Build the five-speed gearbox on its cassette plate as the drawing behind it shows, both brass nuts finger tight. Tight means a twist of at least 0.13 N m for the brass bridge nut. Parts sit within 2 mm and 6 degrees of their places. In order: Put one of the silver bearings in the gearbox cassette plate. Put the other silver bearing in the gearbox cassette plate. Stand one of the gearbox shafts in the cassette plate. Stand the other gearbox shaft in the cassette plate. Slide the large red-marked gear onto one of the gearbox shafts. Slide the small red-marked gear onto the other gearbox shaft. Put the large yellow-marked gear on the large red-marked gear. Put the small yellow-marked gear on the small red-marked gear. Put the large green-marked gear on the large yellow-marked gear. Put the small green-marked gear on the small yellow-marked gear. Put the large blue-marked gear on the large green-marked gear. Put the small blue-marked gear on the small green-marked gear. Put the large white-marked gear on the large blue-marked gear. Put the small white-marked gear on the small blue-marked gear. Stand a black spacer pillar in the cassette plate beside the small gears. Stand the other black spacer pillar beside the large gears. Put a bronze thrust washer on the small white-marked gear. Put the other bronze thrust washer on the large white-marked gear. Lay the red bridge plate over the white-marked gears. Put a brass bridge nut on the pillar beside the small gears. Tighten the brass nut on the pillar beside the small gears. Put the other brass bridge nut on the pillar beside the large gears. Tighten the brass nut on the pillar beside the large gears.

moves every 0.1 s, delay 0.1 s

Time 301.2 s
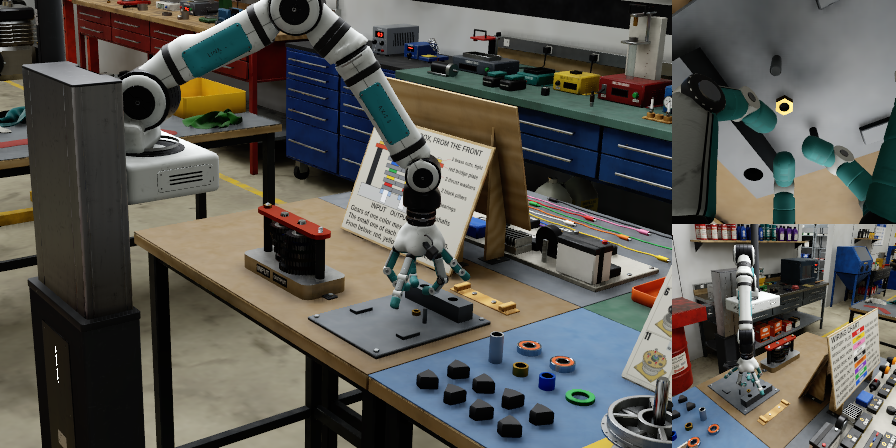C517 R548686737500600500428500570029t500477632i612464629m513518633r487518632l387464629e485543742

R499507501
R499516501
R499522501
R498524500
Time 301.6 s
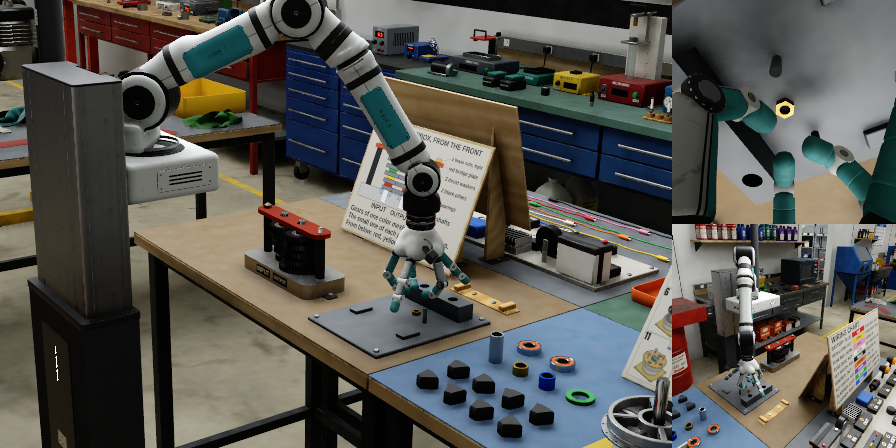C517 R548689737500600500428500570029t500477632i612464629m513518633r487518632l387464629e486545742

R498520500
R499514500
R499506500
hold
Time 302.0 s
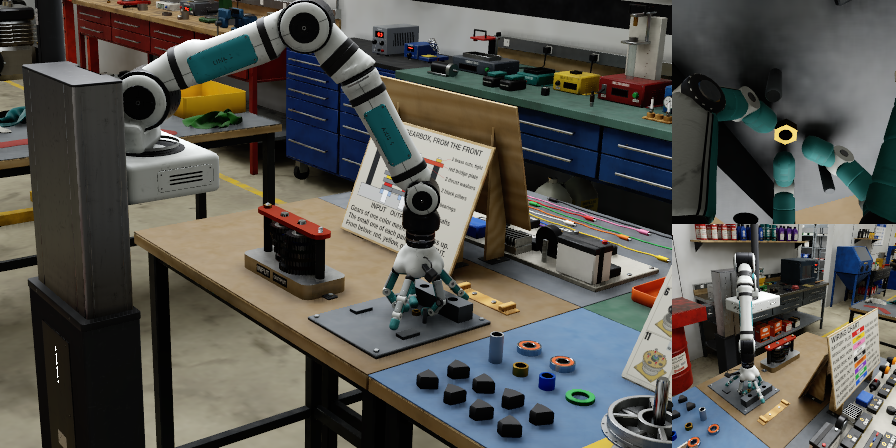C517 R548698737499600500428500570029t500477632i612464629m513518633r487518632l387464629e490552742

hold
hold
R499499500500501500500t500502500m499499500r501499500
R499499500500502500500t500505500m497496500r503496500
R499499500500503500500
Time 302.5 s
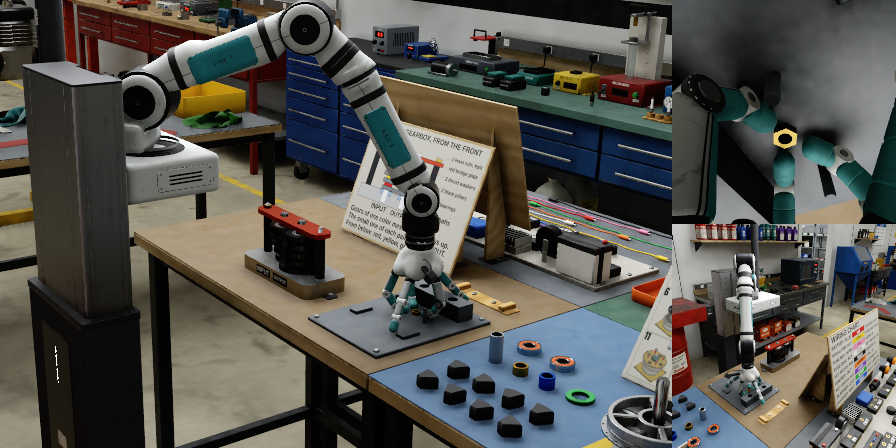C517 R548699737500600500429500570029t500478632i612464629m513518633r487518632l387464629e490552742

R499499500500503499500t500504500m497496500r503496500
R499499500500503499500t500504500m497496500r503496500
R499499500500502500500t500504500m497496500r503496500
Rt500499500m500500499r503496500
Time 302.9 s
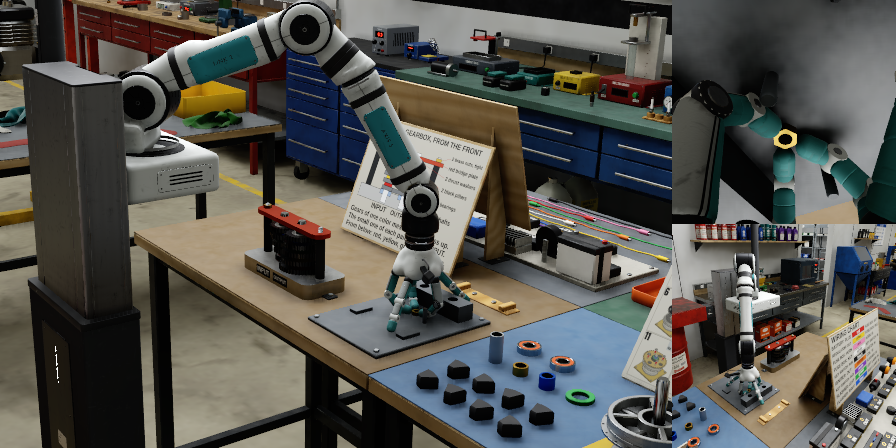C517 R548699737500600500432500573017t500483633i612464629m510514633r490514633l387464629e490552742

Rt500501500m499499499r500499500
Rt500503498i499500501m498497498r501499498l501500501
Rt500506497i495502504m497496498r501498498l504501504
Rt500505497i502499498r502498498l498499498
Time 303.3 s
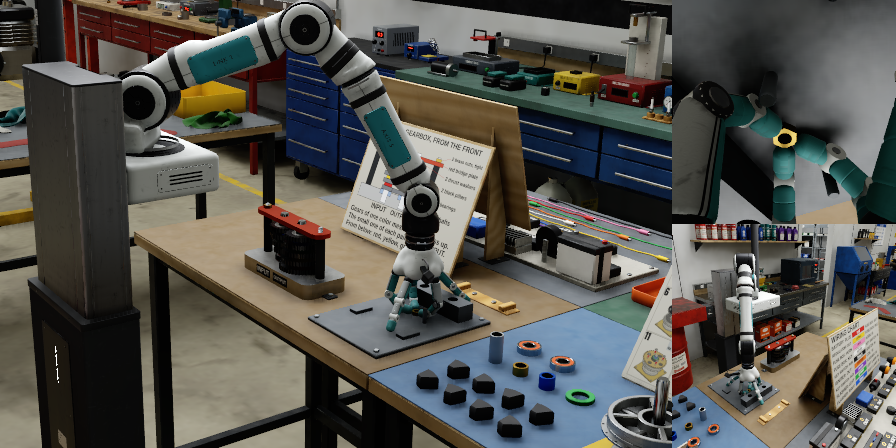C517 R548699737500600500432500574015t500484633i612464629m510513633r492512633l387464629e490552742

Ri502499498l498499498
Ri502499498m498496497l498499498
Ri502500498l498499498
hold
Ri501500499
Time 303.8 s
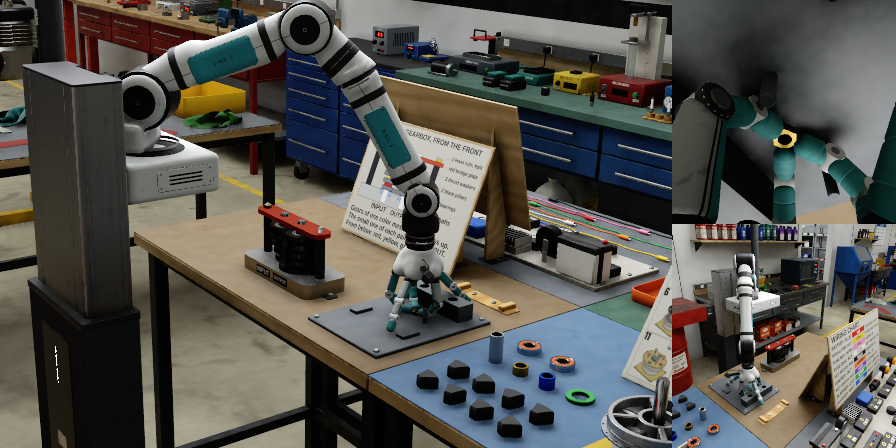C517 R548699737500600500432500574014t500485633i613463629m509513633r492512632l386463628e490552742

hold
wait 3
R499494500
R498486500
R498474500
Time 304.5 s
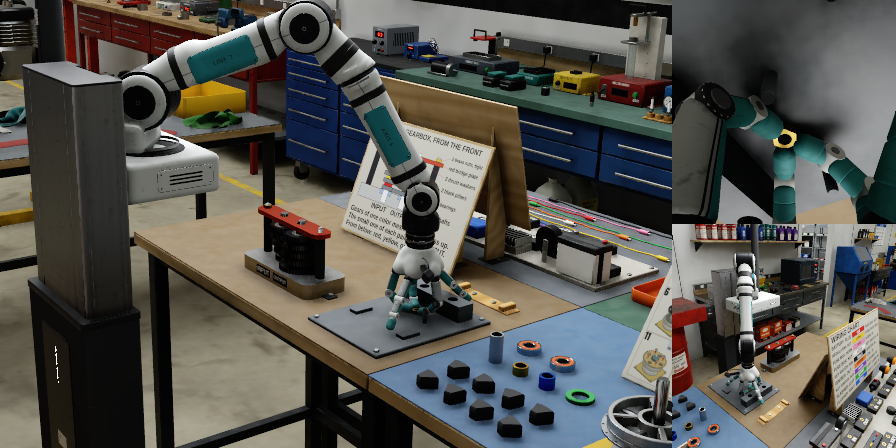C517 R548697737500600500432500574014t500485633i613464628m509513633r492512632l386463627e489552742

R496463502
R489456507500495500500
R479456513500490500500
R470462519500486500500
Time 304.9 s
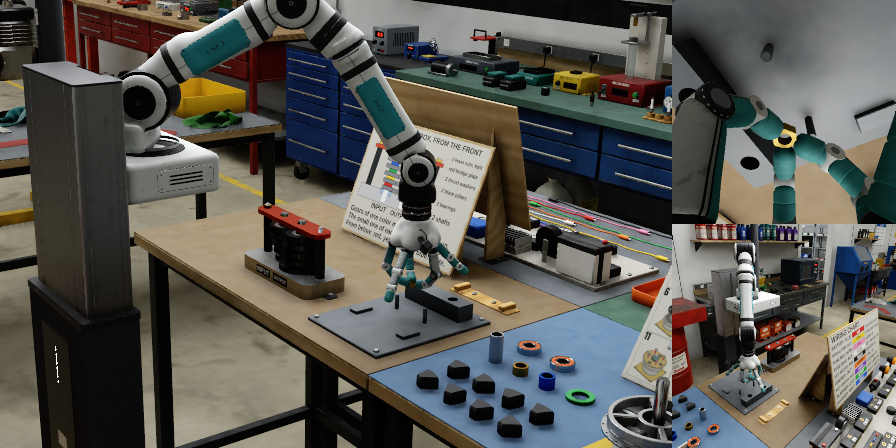C517 R545681739500600500429500570014t500485633i613463628m509513633r492512632l386463627e483540743

R464470523500483501500
R461477525500482501500
R461480525501482501500
R461482524501482501500
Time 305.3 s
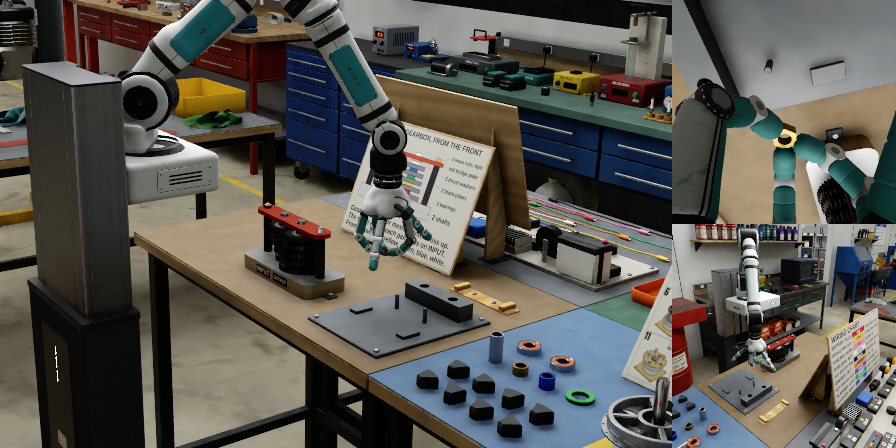C517 R529669749500600500413500550014t500485633i613463628m509513633r492512632l385463627e471525748

R461482524500482500500
R461482524500481500500
R461482524500482501500
R462483524500482501500
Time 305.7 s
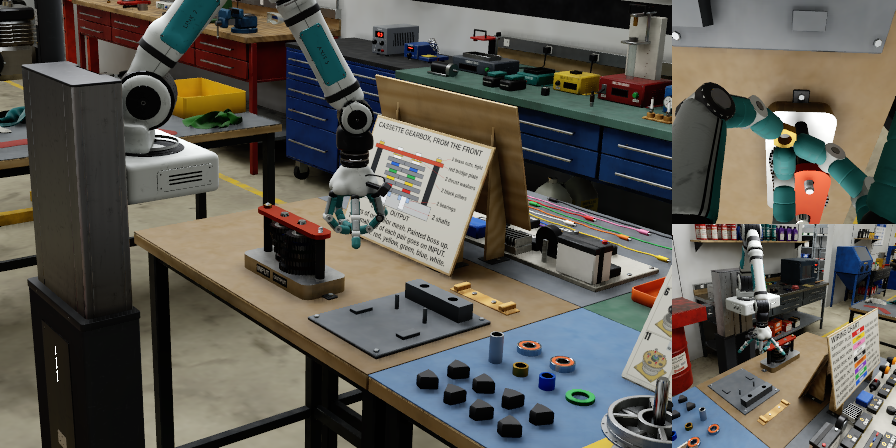C517 R513661760501600500403501524014t500485633i613463628m509513633r492512632l386463627e457515753

R464484523501483501500
R472487517501487501500
R482491511500491501500
R490495505500495501500
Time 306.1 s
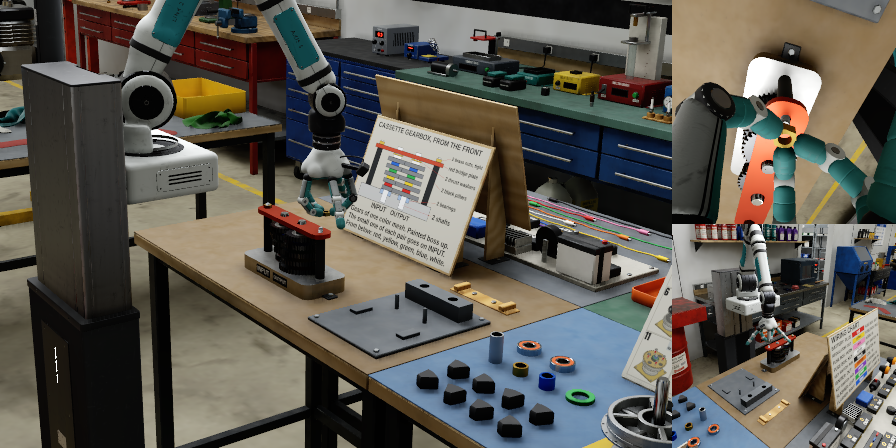C517 R499655769500600500400500502014t500485633i613463628m509513633r492512632l385463627e444508756

R495497502501498500500
hold
R499499500
R499500500500500501500
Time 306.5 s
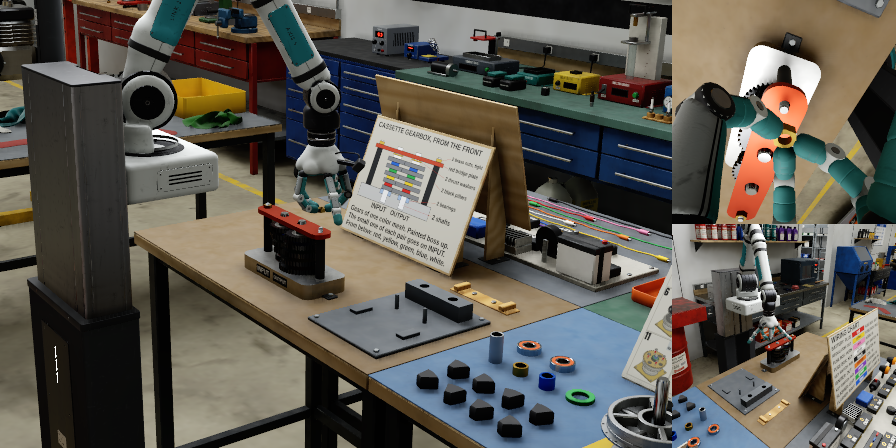C517 R497654770500600500400500498014t500485633i613463628m509513633r492512632l385463627e441507757

hold
hold
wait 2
R500499498
hold
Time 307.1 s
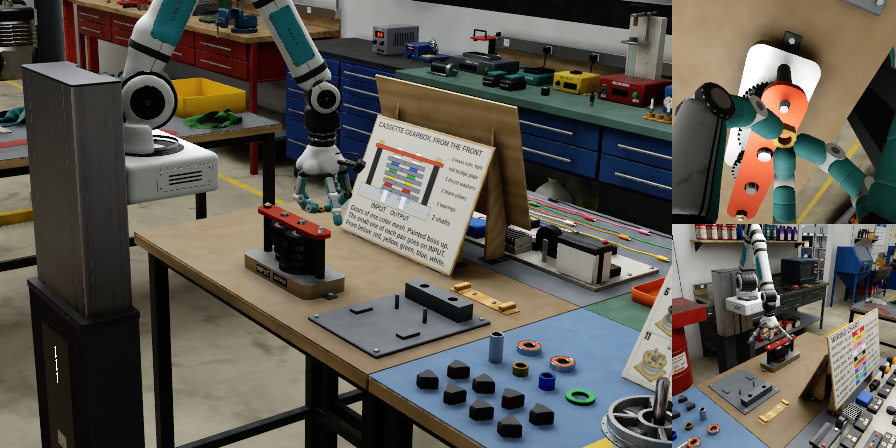C517 R497654771499600500400499498014t500485633i613463628m509513633r492512632l385463627e442507757

R500500498
hold
hold
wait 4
R499509500
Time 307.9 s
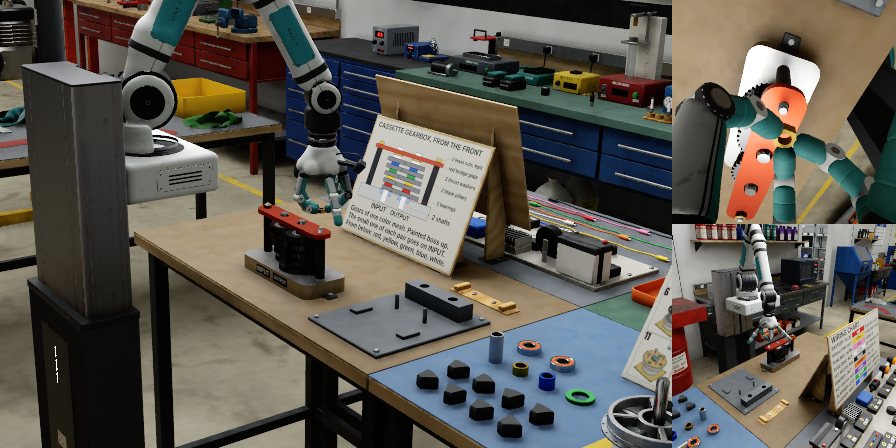C517 R497654770499600500400499498014t500485633i613463628m509513633r492512632l385463627e442507757

R498518502
R498519501
R499516500
R499512499
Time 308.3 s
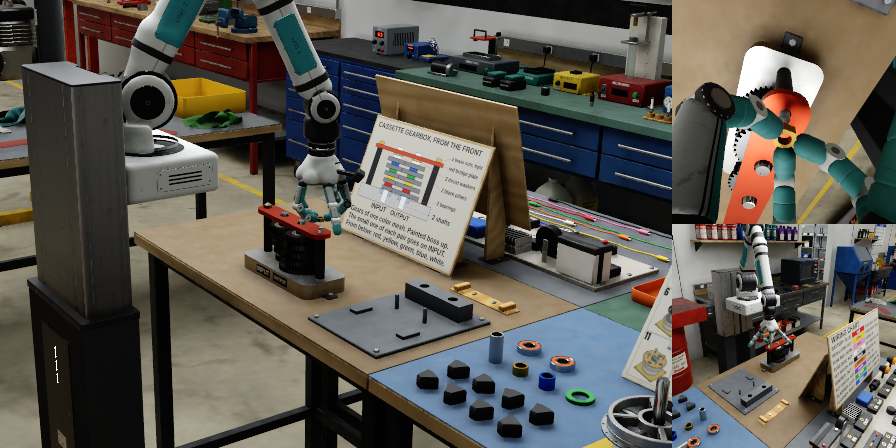C517 R497660771499600500400499498014t500485633i613463628m509513633r492512632l385463627e447509758

R499509499
hold
Rl498500498
Rm499498499
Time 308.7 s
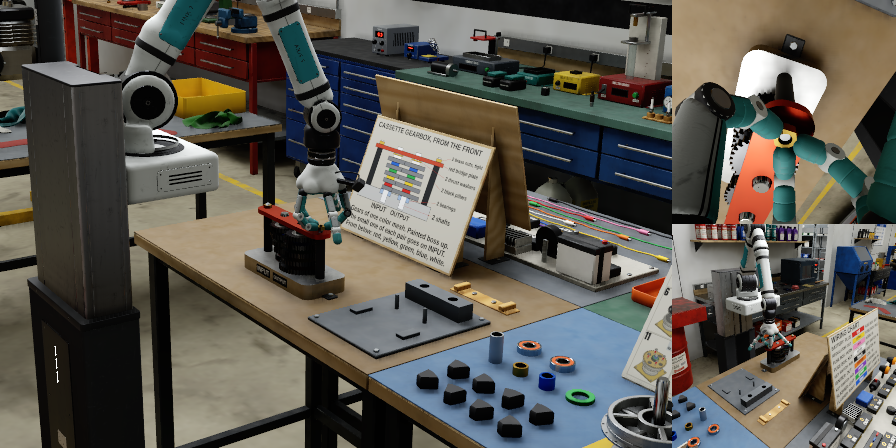C517 R497664771499600500400499498013t500485633i613463628m509512632r492511632l385463627e451511759

hold
R498501499500503500500
R498501499500522500500r501499500
R498501499500542500500
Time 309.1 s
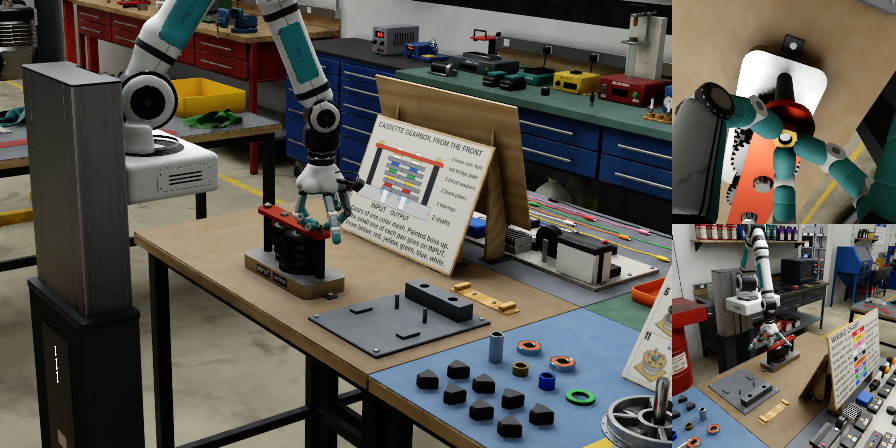C517 R497664771500600500400500504013t500485633i613463628m510513632r492511632l385463627e451511759

R498501499500551500500
R498500499500553500500
R497500499500553500500
R497500499500553500500
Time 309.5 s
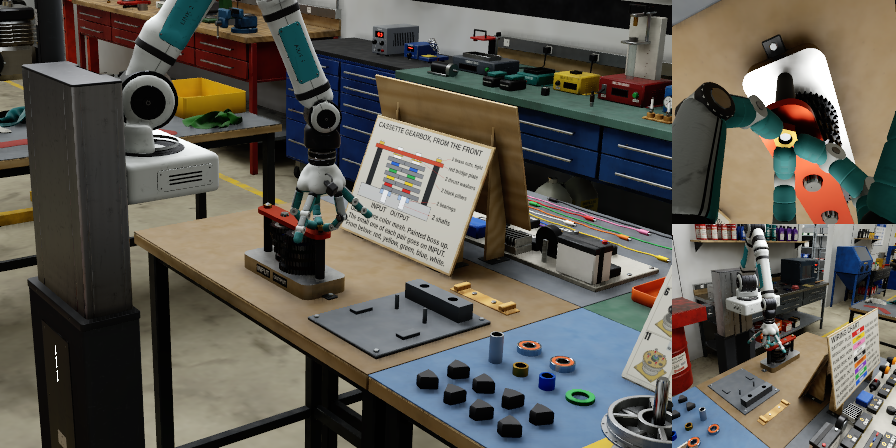C517 R497664771500600500430500572013t500485633i613463628m510512632r493511632l385463627e451511759

R497501499500553500500
R496501499500553500500
R496500499500553501500
R496500500500553501500
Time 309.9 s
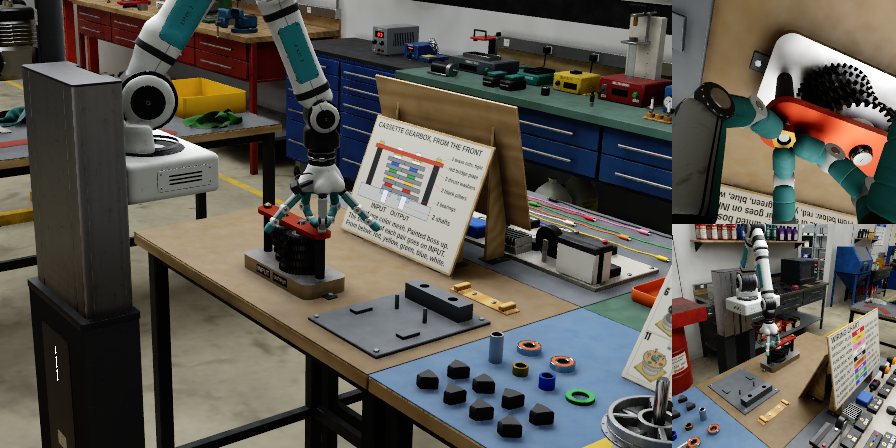C517 R497664771501600500502500600014t500484633i613463628m509512632r492511632l385463627e451511759

R497500500500553500500
R497500500500553500500
R497500500500553500500
R497500500500553500500
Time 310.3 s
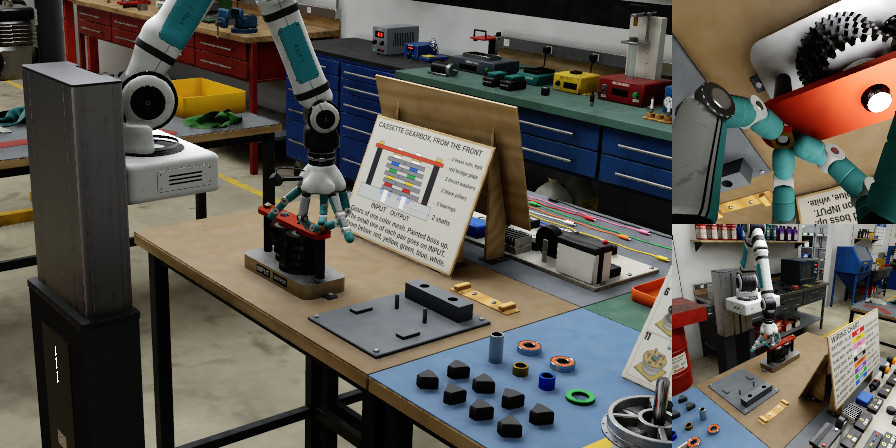C517 R497664771500600500573499568014t500485633i613463628m509512632r491512633l385463627e451511759

R497500501500553500500
R497500501500553501500
R497500500500553501500
R498500500500553500500
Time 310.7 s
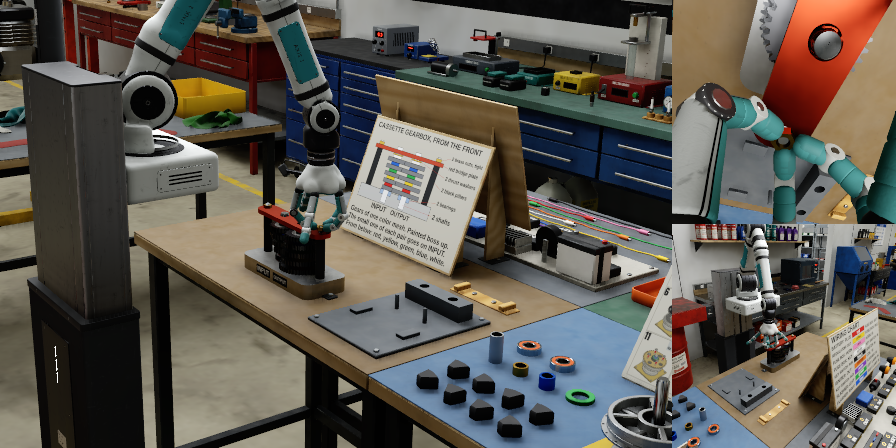C517 R497664771500600500600500495014t500485632i613463628m509513632r491513633l385463627e451511759

R498500500500553500500
R498500500500553500500
R498500500500553500500
R498500500500553500500
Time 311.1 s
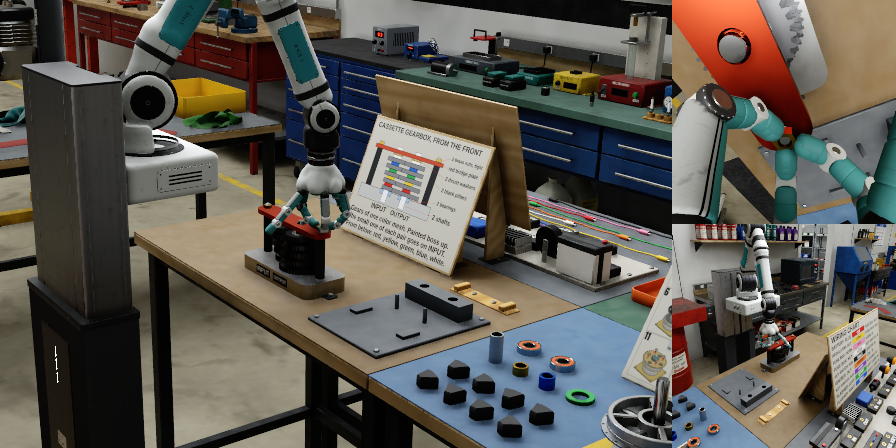C517 R497664771500600500566500425015t500486632i613463628m510513633r492514633l385463627e451511759

R498500500500553500500
R498500500500553500500
R498500500500552500500
R498500500500553500500
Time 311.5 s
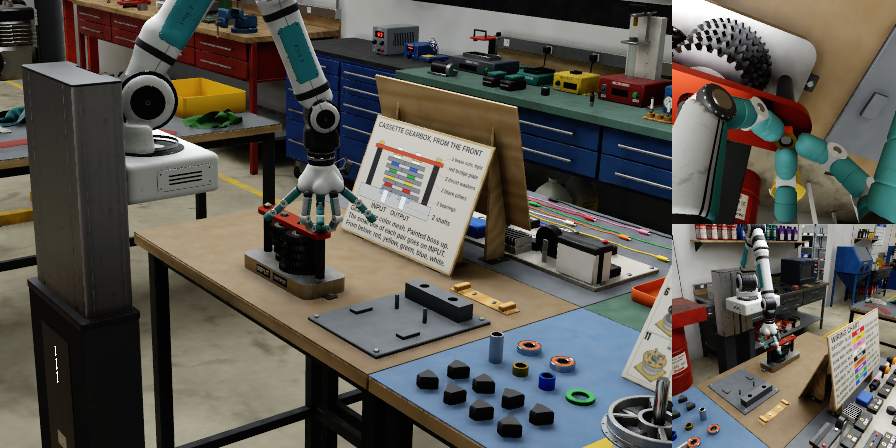C517 R497664771500600500493500400015t500486632i613463628m511513633r492513633l385463627e451511759

R498500500500553500500
R498500500500553500500r501498499
R498500500500553500500
R498500499500539500500
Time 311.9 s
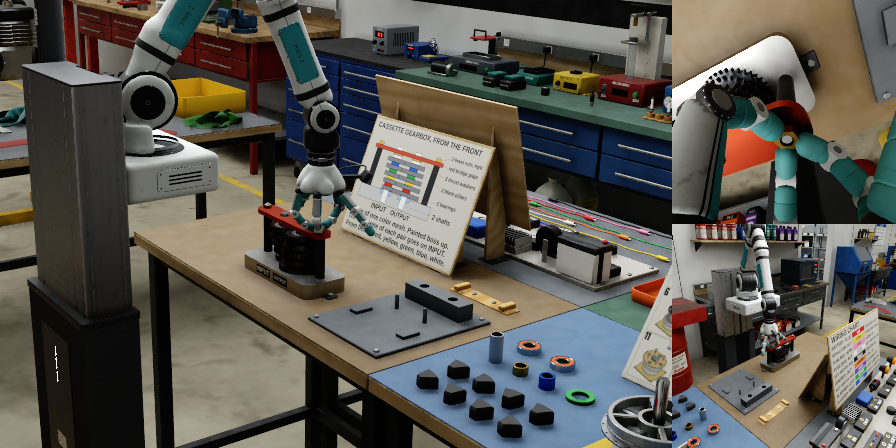C517 R497664771500600500424500435014t500486632i613463628m511513633r493513633l385463627e451511759

R498499499500518500500
hold
hold
R498500499500499500500t500502499m498498499
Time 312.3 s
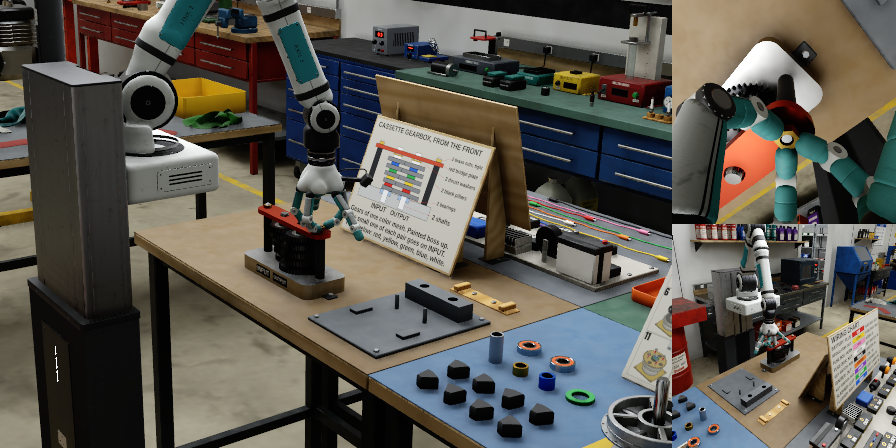C517 R497664771500600500410500457014t500486632i613463628m511513633r493513633l385463627e451511759

R498500499500497500500t500501500m499500500r500499500l500500499
R498500499500496500500t500499500m500501500r500501500
R498500499500496500500m501501500r499501500l499500499
R499500498500493500500t500499500l498499498
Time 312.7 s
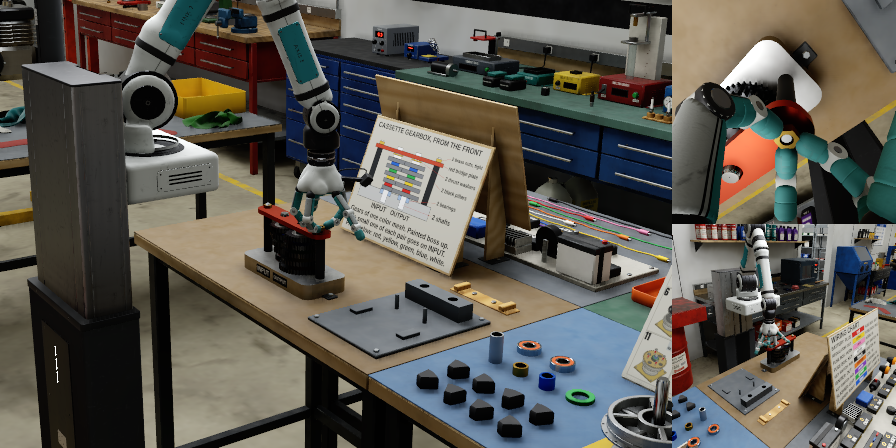C517 R497664771500600500412500453016t500484633i613463628m511513633r493513633l388464630e451511759

R501499497500486500500t500499500m501501500r499502500
R501499497500471500500t500497500m502503500r498503500
R500499498500457500500t500493500m503505500r495505500
R500499499500451500500t500495500i500500501m501504500l501500501
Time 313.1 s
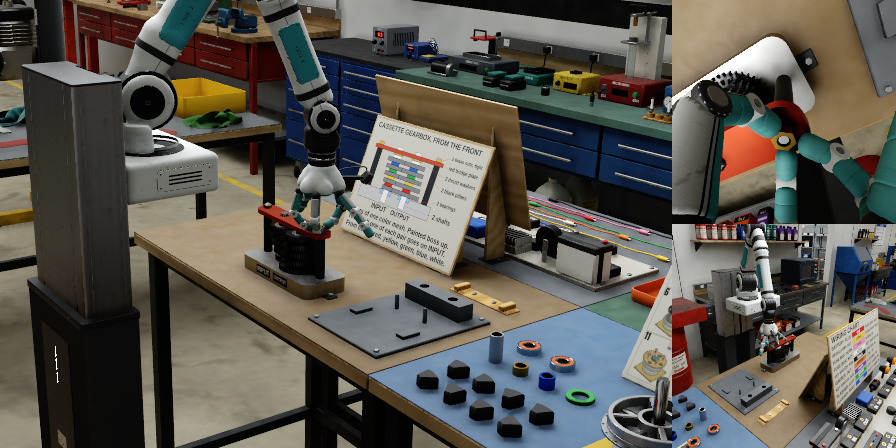C517 R497665770500600500432500426021t500482633i613463628m513515633r491515633l385463627e451512759

R500499500500449500500
R500500499500449500500i499500501r498501500
R500500499500449500500
R500499499500449500500
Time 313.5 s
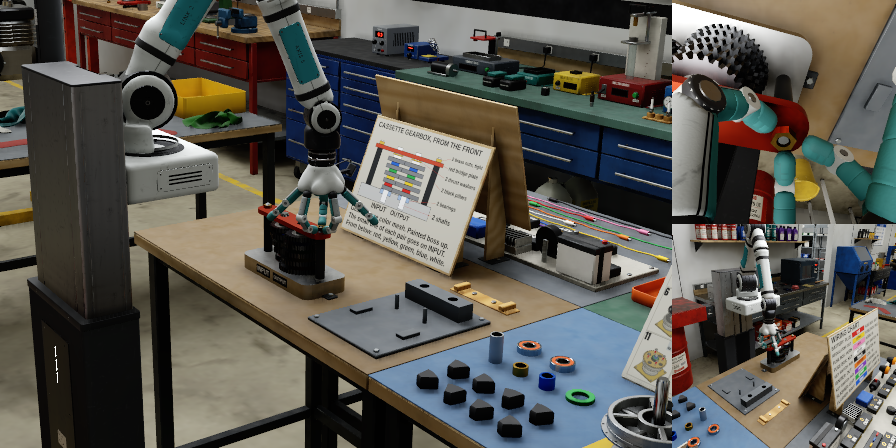C517 R497665770500600499503499400029t500478633i613463629m513518633r487519633l386463628e451512759

R499499499501449500500
R499499499501449500500l501500501
R499499499500449500500
R499499499500449500500
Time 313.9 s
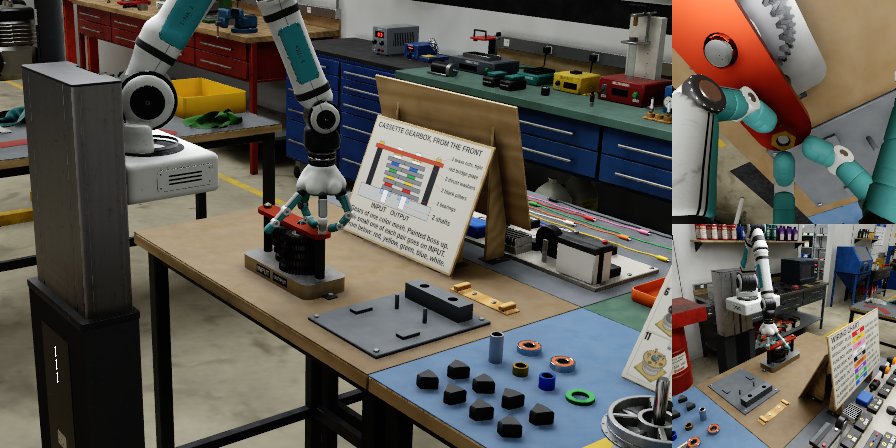C517 R497664770500600500572500431029t500478633i613463629m513518633r487519633l387463629e451511759

R499500499500450500500
R500500499500450500500
R500499500500449500500
R499499500500449500500
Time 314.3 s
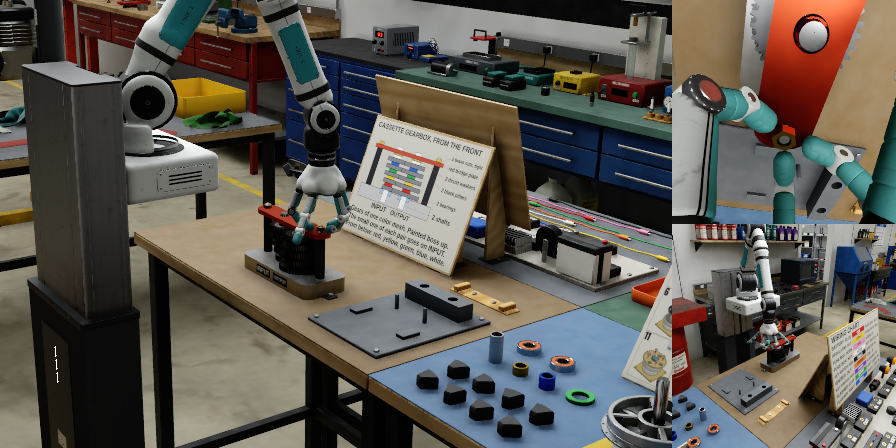C517 R497665770500600500600500501029t500478633i613463629m513518633r487519633l387463629e451512759

R499499499500449500500
R499500499500449500500
R500500499500449500500
R500499499500449500500
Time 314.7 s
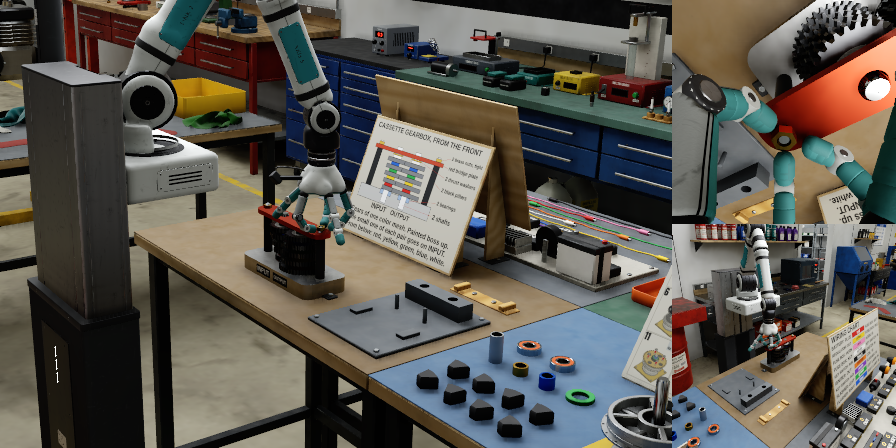C517 R497665770500600500571500571029t500478633i613463629m513518633r487519633l387463629e451511759

R499499499500450500500
R499499499500450500500
R499499499500449500500
R500499499500449500500
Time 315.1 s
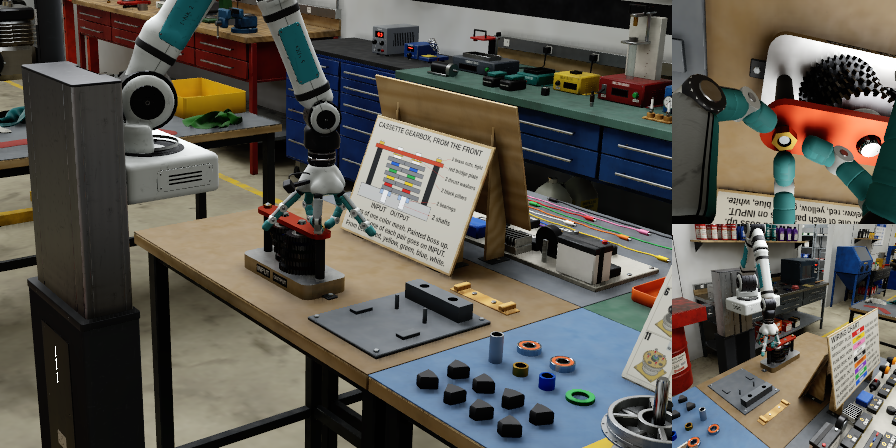C517 R497664770500600500501500600029t500478633i613463629m513518633r487519633l387463629e451511759

R500500499500449500500
R499500499500449500500
R499499499500449500500
R499499500500449500500
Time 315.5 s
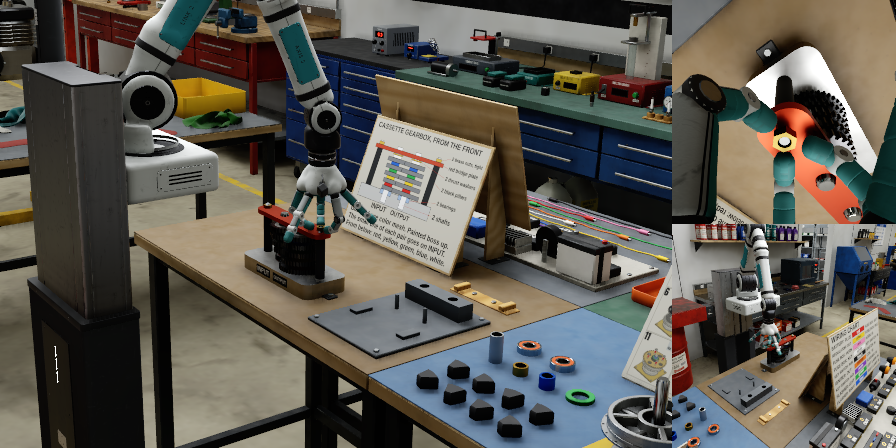C517 R497665770500600500431500572029t500478633i613463629m513518633r487519633l387463629e451512759

R500499500501449500500
R500499499501450500500
R499499498500463500500
R499500499500483500500
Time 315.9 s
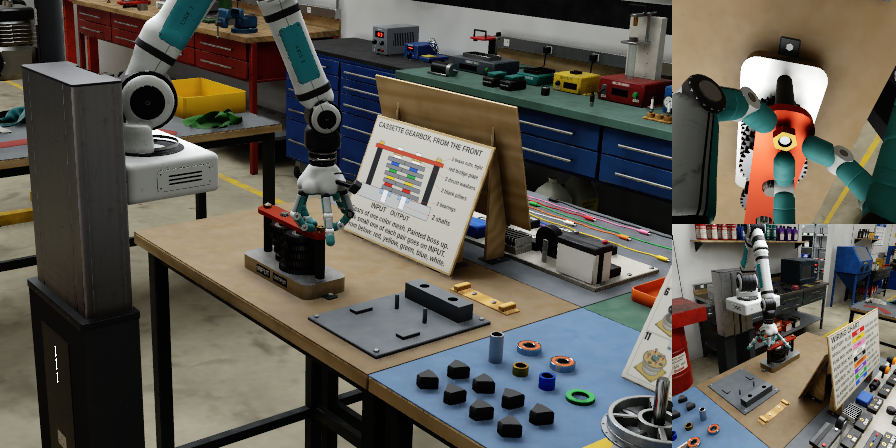C517 R497664770500600500400500506029t500478633i613463629m513518633r487519633l387463629e451512759

hold
hold
Rm499499500r500499500
R499499499500502500500t500504500m497496500r502496500
Rt500505500m497495500r503495500
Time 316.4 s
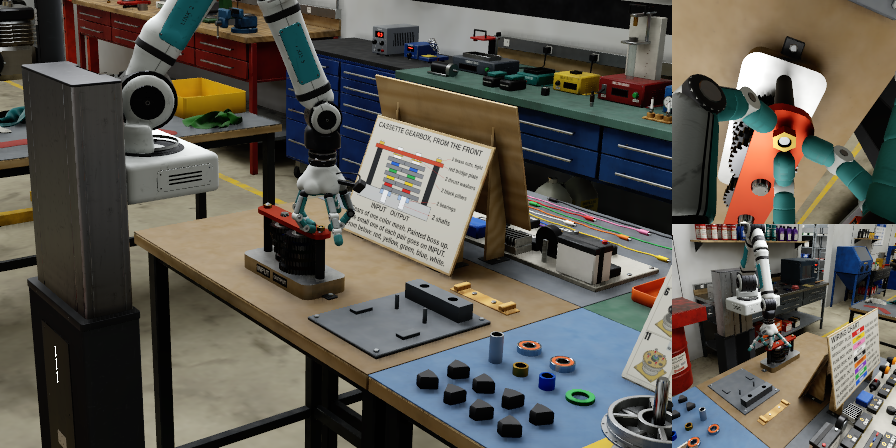C517 R497665770499600500400499498029t500478633i613463629m513518633r487519633l387463629e452512759

R499499499500502499500t500505500m497495499r504496499
R500499499500503499500t500505500m496495499r504496499
R500499499500503500500t500505500m496496500r503496500
R500500499500503500500t500505500m499500500r500499500
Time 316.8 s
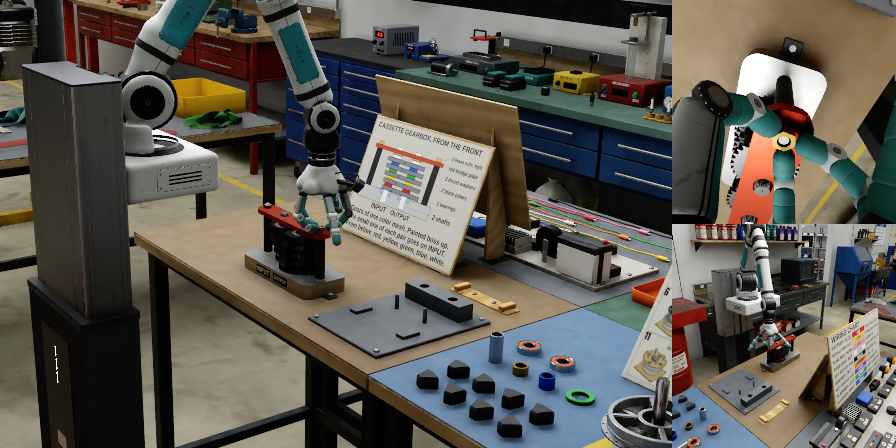C517 R497664770500600500400500502017t500484633i613463629m510513633r490514633l387463629e451511759

Rt500503497i500500501m497497497r502497497
Rt500509491i496501504m493491491r507491491l503501503
Rt500515486i494502505m489486486r510486487l506502505
Rt500517485i493502506m488485485r511485485l507503507
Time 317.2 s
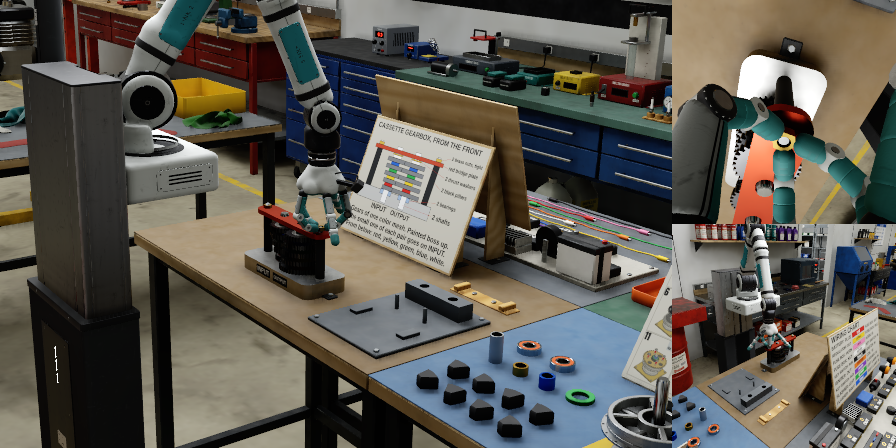C517 R497665770500600500400500504014t500486632i613463629m509512633r491513632l388463630e451512759

Rt500516486i506498494r511485486l495499494
Ri506498495l495499495
Rl496499496
Ri506498494
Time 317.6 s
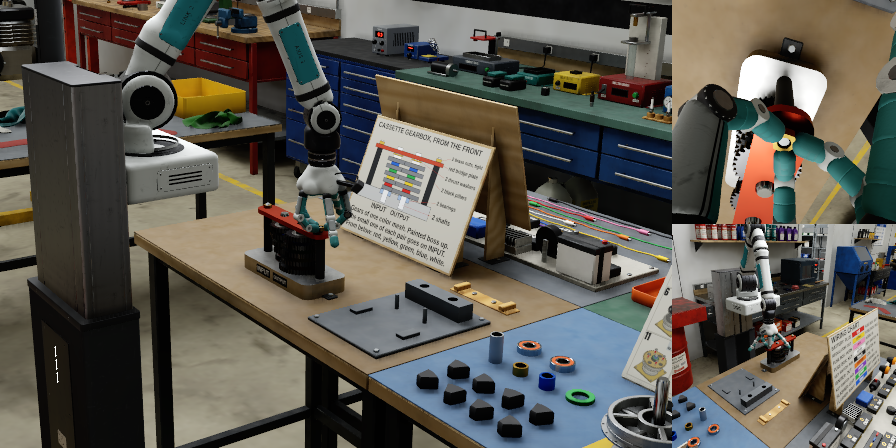C517 R497665770500600500400500504013t500487631i610464632m509511633r491513632l389464630e451512759

hold
Ri505498494
hold
hold
hold
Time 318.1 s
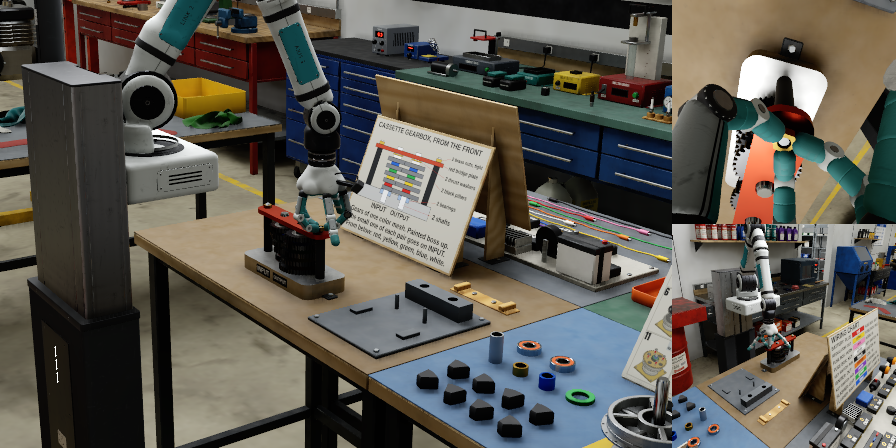C517 R497665770500600500400500504013t500487631i613463629m509511633r491513632l388464629e451512759

hold
R499498499500522500500
R499498499500544500500
R499499499500551501500
R499499499500551501500
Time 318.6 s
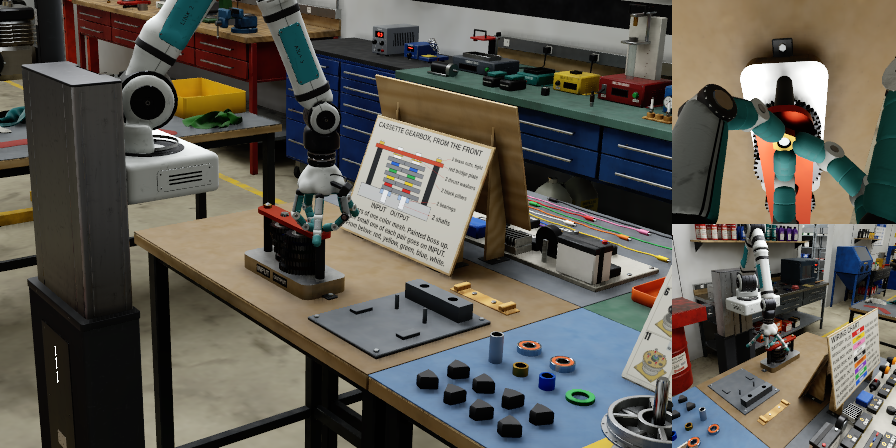C517 R497665770500600500411500545013t500487631i613463629m509511633r491513632l388464629e451512759

R499498500500552500500
R500498500500552500500
R500498500500552500500
R500498500500552500500
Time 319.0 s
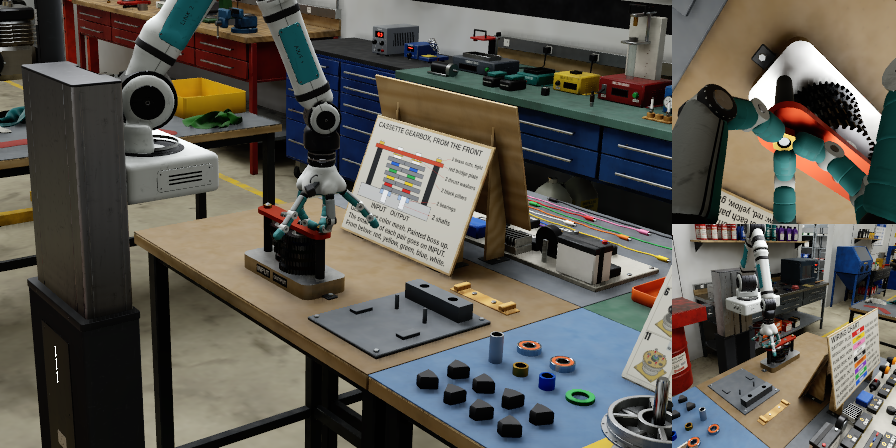C517 R497665770500600500469500595013t500487631i613463629m509511633r491513632l388464629e451512759

R500498499500552500500
R500498499500552500500
R500498499500552500500
R500498499500551500500
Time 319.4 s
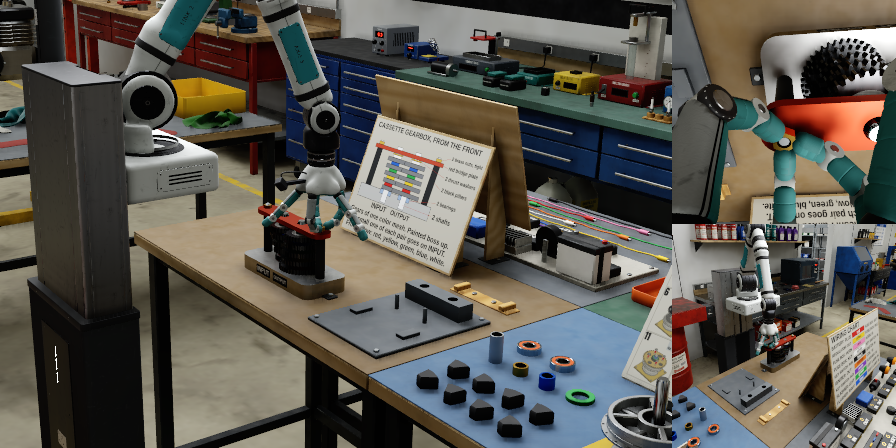C517 R497665770500600500546500589013t500487632i613463629m509511633r491513632l388464629e451512759

R500498499501551500500
R500498499501552500500
R500498499500552500500
R500498499500552500500
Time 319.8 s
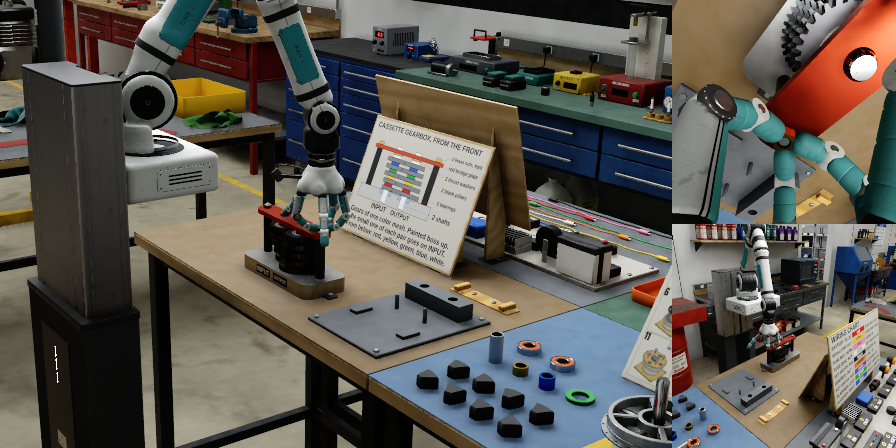C517 R497665770500600500595500530013t500487632i613463629m510511633r491513632l388464629e451512759

R500498499500552499500
R500498499500552499500
R500498499501552500500
R500498499501552500500
